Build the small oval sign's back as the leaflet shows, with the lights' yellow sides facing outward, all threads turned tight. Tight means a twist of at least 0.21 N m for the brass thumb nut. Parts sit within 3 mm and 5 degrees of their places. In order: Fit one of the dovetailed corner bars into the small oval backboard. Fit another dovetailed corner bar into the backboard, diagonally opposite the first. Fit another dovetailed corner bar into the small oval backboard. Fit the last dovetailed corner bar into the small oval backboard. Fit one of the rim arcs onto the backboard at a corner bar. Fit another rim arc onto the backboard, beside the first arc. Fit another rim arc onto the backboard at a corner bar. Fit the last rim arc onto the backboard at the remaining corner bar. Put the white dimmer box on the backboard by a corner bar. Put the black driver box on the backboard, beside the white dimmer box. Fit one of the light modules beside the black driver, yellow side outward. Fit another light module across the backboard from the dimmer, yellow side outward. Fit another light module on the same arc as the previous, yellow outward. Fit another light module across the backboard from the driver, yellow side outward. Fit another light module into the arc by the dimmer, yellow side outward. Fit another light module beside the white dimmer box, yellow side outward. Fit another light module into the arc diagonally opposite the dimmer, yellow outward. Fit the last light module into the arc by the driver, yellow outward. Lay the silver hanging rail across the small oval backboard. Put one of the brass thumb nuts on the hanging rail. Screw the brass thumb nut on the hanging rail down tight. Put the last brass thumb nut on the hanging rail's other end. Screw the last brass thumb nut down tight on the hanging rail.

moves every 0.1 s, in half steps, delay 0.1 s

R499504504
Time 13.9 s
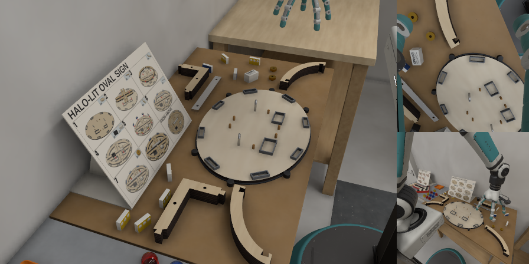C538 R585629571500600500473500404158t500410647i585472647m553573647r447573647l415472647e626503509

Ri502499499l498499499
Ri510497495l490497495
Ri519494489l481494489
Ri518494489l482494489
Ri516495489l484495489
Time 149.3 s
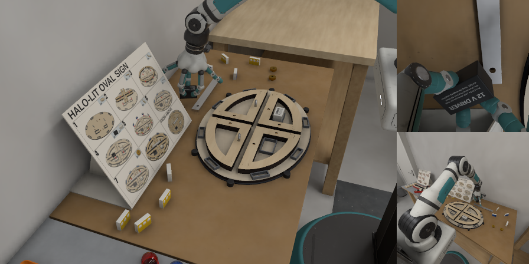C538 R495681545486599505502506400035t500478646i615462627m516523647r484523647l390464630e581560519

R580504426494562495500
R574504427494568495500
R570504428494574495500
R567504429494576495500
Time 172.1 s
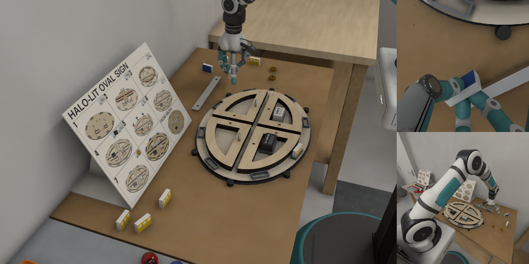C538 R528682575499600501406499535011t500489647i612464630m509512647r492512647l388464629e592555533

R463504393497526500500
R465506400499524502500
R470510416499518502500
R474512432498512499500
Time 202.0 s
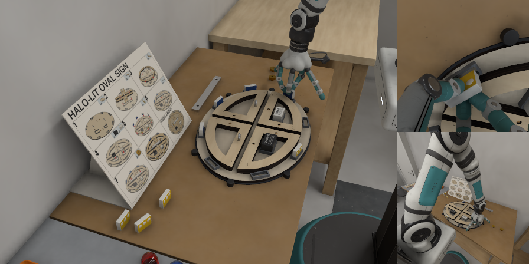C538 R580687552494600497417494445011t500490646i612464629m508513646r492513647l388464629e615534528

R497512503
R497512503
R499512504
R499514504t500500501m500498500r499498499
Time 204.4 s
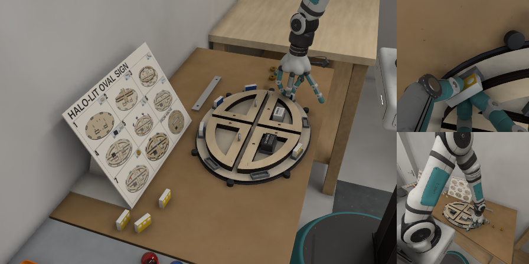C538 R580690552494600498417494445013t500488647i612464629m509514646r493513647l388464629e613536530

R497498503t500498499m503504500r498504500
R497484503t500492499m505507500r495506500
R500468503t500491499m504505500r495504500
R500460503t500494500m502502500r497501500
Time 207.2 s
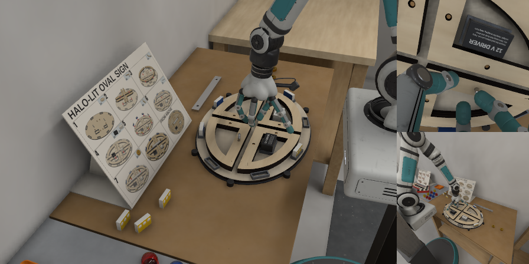C538 R541677493494600498417494445027t500479646i612464629m513518646r488518646l388464629e585527460

hold
hold
hold
hold
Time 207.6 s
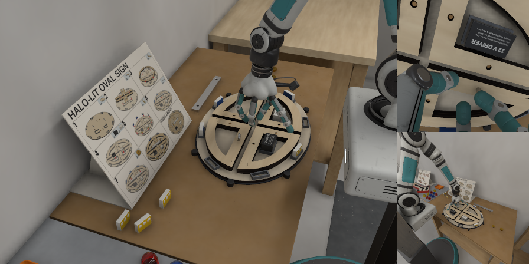C538 R541677493494600497417494445027t500479646i612464629m513518646r488518646l388464629e585527460

hold
hold
R486486485500504500500
R468474467500510500500
R447474446498518499500
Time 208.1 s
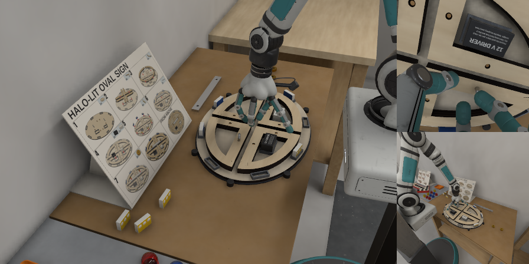C538 R538675491494600498416494447027t500479646i612464629m513518646r488518646l388464629e585526457

R430484428498526499500
R418494418500534497500
R412498413500540497500
R410500411498542499500
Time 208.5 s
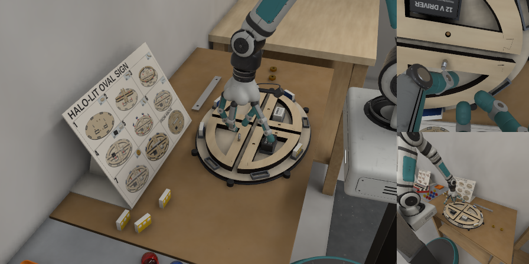C538 R523672476496600499406496466027t500479646i612464629m513518646r488518646l388464629e578527451

R412498413498544499500
R413498411498546499500
R413500411498546499500
R412500413498546499500
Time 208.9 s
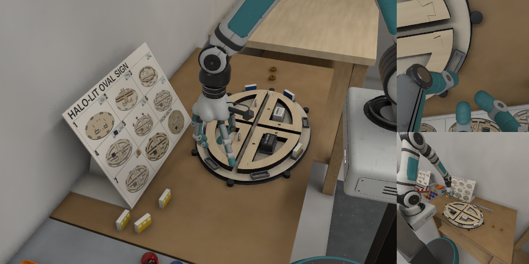C538 R503672457498600500400498498027t500479646i612464629m513518646r488518646l388464629e567532443

R413502414497544500500
R418512418497538500500
R425524427498532499500
R444540446500524500500
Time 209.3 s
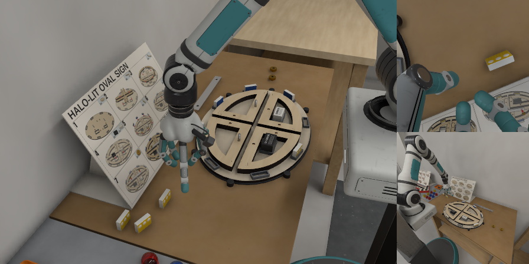C538 R485674438500600501404500529027t500479646i612464629m513518646r488518646l388464629e555540436

R465552464499518502500
R483550483499512502500
R494540495499508502500
R500522500
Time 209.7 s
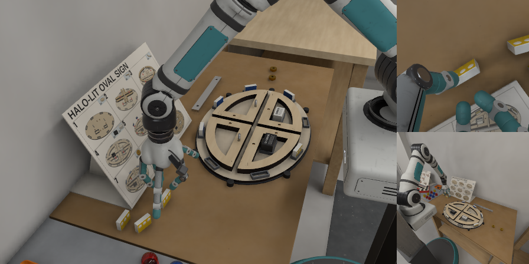C538 R477685431500600501409500540027t500479646i612464629m513518646r488518646l388464629e547548434

hold
hold
hold
hold
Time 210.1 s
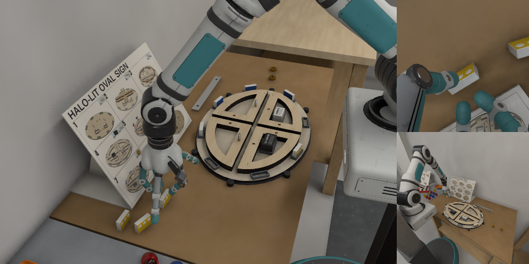C538 R477687431500600500409500541027t500479646i612464629m513518646r488518646l388464629e547549434

hold
R503496500
R506494500
R507492501
R504494501
hold
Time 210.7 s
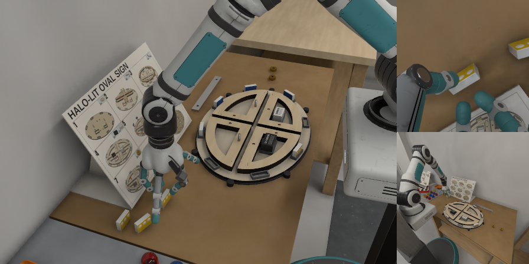C538 R478686431500600500409500541027t500479646i612464629m513518646r488518646l388464629e547548434

hold
R499508502
R497516503
R499522504
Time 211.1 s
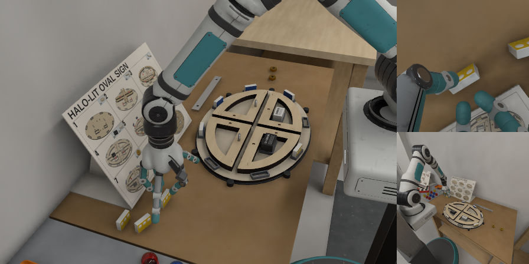C538 R477687431500600500409500541027t500479646i612464629m513518646r488518646l388464629e546549434

R500524503
R502520501
R503512500
hold
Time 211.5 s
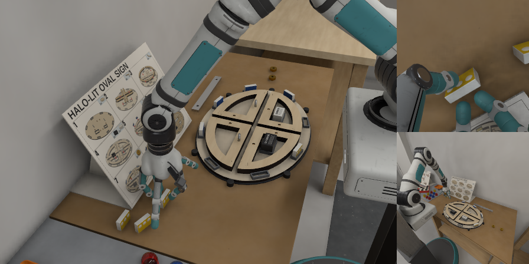C538 R477692431500600500409500541027t500479646i612464629m513518646r488518646l388464629e544552434

R502500501
hold
hold
Rt500508500m496494500r504493500
Rt500511500
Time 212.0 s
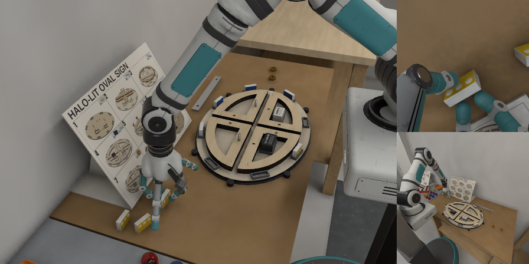C538 R477693431500600500409500541026t500479646i612464629m513518646r488518646l388464629e544552434

Rr503495500
Rm498497500
Rt500505500m498497500r502498500
Rt500507498m497496499r502496499
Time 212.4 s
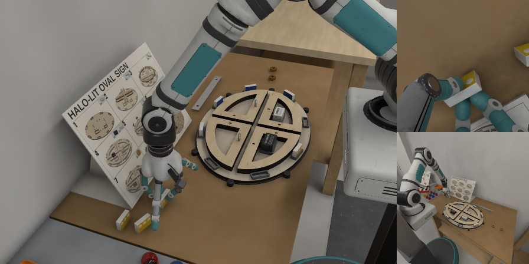C538 R477692431500600500409500541014t500488647i612464629m510513647r491513647l388464629e544552434

Rt500508497m496494498r503495498
Rt500509495m495493497r503493497
Rt500509494m495491496r504492496
Rt500510492m495490494r504491495
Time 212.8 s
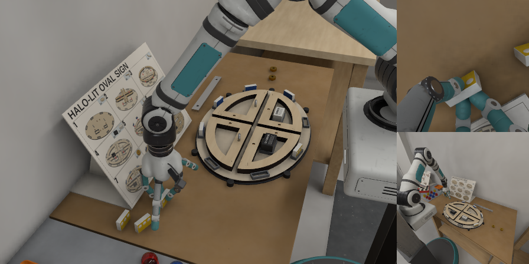C538 R477692431500600500409500541011t500489648i612464629m508513648r491513648l388464629e544552434

hold
hold
R506476502
R509454505
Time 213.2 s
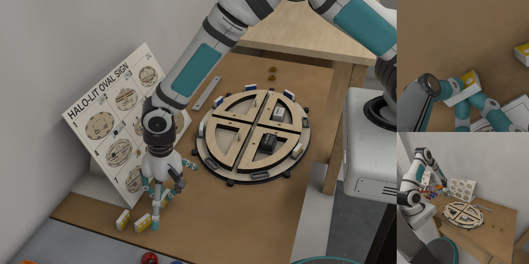C538 R477692431500600500409500541010t500488647i612464629m508511647r491511647l388464629e544551434

R524434518500498500500
R546428535500496500500
R571442556500494500500
R593464570500492500500
